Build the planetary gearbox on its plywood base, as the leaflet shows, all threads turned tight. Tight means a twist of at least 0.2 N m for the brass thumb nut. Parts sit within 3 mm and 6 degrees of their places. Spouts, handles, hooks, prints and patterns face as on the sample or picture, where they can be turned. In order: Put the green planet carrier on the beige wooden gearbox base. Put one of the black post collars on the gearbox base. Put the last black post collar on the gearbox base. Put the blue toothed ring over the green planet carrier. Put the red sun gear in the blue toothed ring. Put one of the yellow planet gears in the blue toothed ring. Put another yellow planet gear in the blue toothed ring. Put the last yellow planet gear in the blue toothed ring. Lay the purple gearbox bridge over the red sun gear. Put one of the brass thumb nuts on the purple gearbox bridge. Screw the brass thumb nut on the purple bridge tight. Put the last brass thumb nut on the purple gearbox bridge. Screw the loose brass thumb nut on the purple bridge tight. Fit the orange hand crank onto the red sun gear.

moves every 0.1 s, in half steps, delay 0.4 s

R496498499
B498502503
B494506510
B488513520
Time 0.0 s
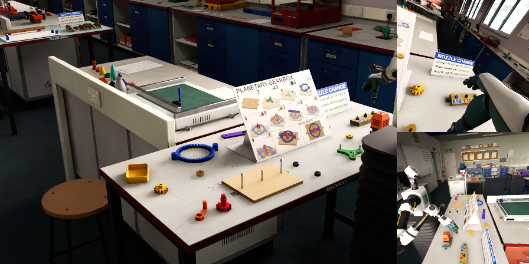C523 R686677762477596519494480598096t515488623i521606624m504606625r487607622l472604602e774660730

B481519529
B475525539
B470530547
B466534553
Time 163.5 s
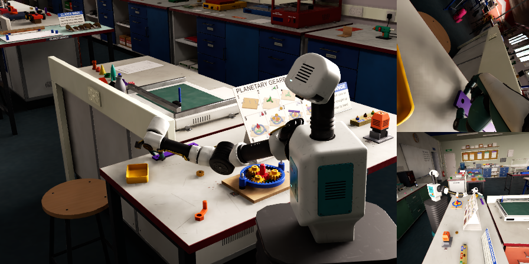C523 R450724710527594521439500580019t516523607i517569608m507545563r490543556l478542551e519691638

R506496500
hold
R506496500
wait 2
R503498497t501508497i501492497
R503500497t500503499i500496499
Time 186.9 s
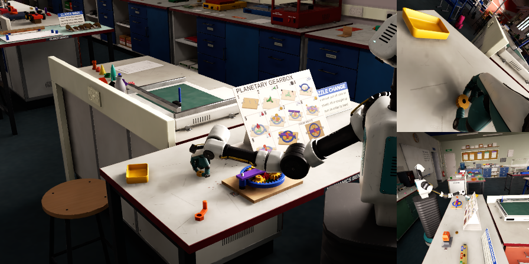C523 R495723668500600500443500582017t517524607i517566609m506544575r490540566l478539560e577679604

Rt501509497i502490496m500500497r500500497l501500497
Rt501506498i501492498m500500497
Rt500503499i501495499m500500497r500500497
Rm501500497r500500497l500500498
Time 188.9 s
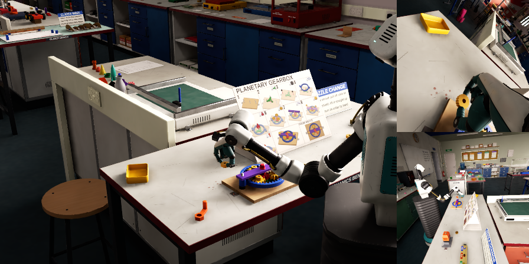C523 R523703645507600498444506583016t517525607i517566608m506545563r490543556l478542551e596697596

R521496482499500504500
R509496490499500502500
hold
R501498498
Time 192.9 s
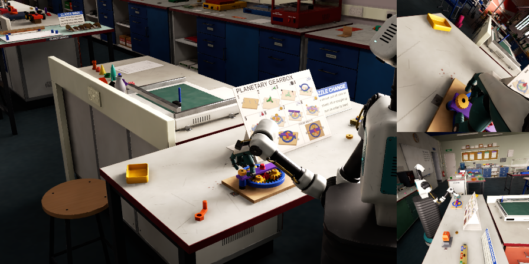C523 R535706635501600500443500582032t515515607i516579608m506544574r490540566l479539559e608704589

R467496504
R467496510
R472496520t500501500
R482498530t499502500
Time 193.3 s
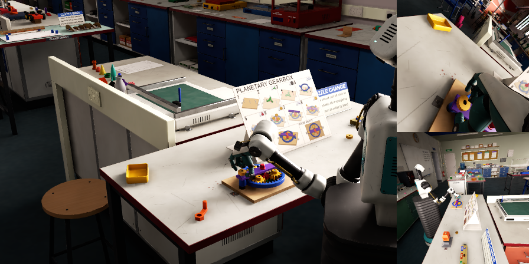C523 R532707636500600500443500582032t515515607i516579608m506544574r490540566l479539559e606703589

R495496534
R510496535
R524496529t493503499
R537498523t492503499
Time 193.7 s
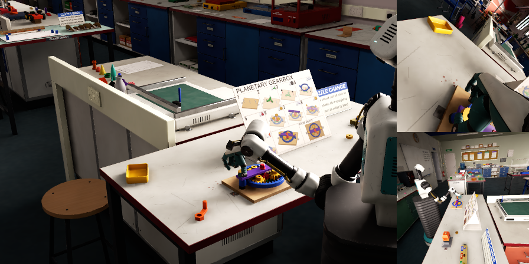C523 R526707638500600500443500582033t518513608i516579608m506544574r490540566l479539559e602701591

R546500515t488503499
R549510504t486501500
R542514482t488495501
R526514466t490494501
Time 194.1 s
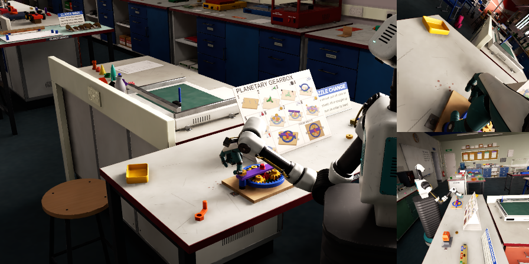C523 R527706644499600500444500583031t527516607i516579608m506544574r490540566l479539559e604700597

R505504460t496496501
R492496461t503498500
R480496470t506499500
R473498480t505500500
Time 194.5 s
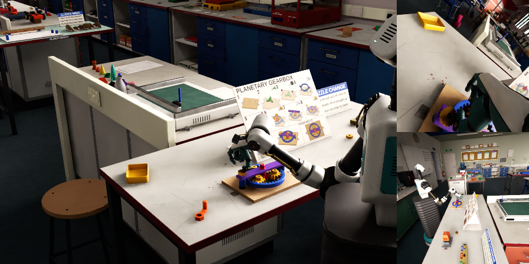C523 R535708643500600499443501582030t511517607i516579608m506544574r490540566l479539559e611702598

R468498494t505500500
R466496506t503501500
R472496520
R480498529
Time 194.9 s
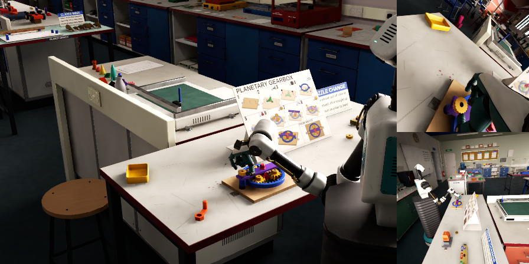C523 R532707637500600500443500582032t513514607i516579608m506544574r490540566l479539559e607703590

R493498534t498502500
R508496534
R523496531t494502500
R536496525t493502500
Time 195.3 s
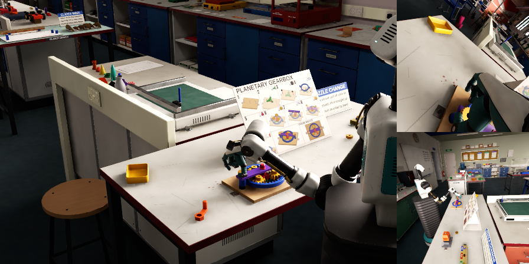C523 R526708639500600500443500582033t519514608i516579608m506544574r490540566l479539559e602701591

R546498515t489503499
R551498506t484503499
R550500495t479501499
R546502490t475500499
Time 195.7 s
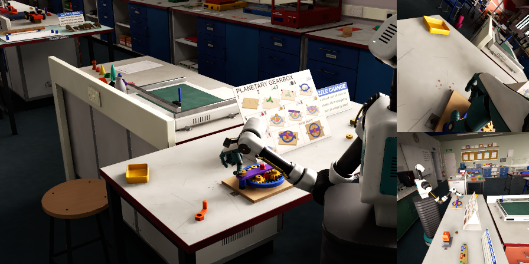C523 R526707643500600500444500583033t528513608i516579608m506544574r490540566l479539559e604700597

R535500484t472498498
R518500485t474504497
R485502487t486504496
R466502482t503500500
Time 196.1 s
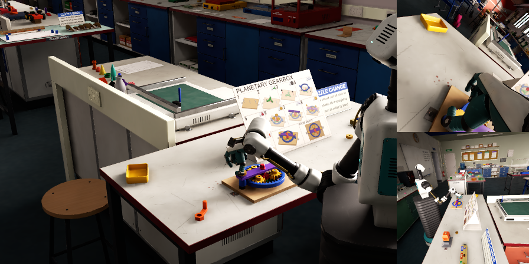C523 R531707640500600500445500584035t532512608i516579608m506544574r490540566l479539559e609702595

R462498487t509499501
R463496496t511498502
R465496516t512502501
R474500534
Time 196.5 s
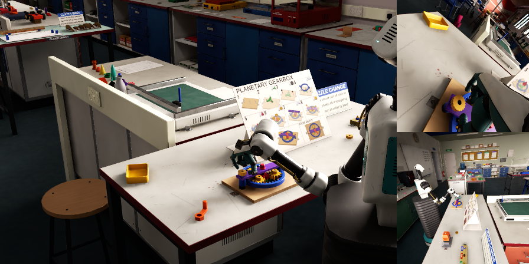C523 R533708638500600500444500583030t505517606i516579608m506544574r490540566l479539559e607703590

R491498539t502503499
R507496536t499503499
R525496527
R537496521
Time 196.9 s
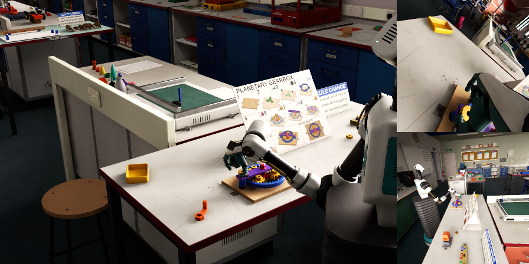C523 R526707638500600500443500582033t518513608i516579608m506544574r490540566l479539559e602701591

R544498513t489502500
R549500504t485501500
R549506493t481499501
R539516477t483493501
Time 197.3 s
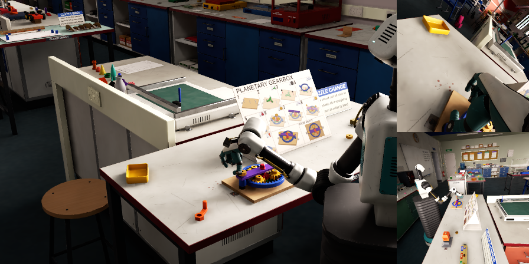C523 R526707644500600500444500583032t530515607i516579608m506544574r490540566l479539559e604700597

R521516475t486489501
Rt489490501
Rt492491501
Rt505498501
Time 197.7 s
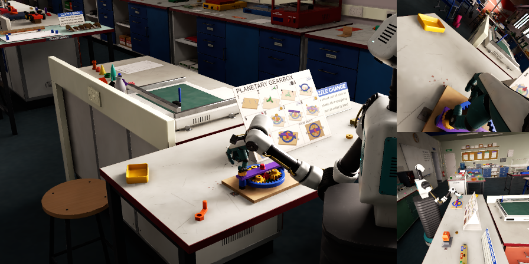C523 R534705644499600500444500583024t518523606i516579608m506544574r490540566l479539559e610701599

Rt508502500
Rt508503500
R501494496
R499494496
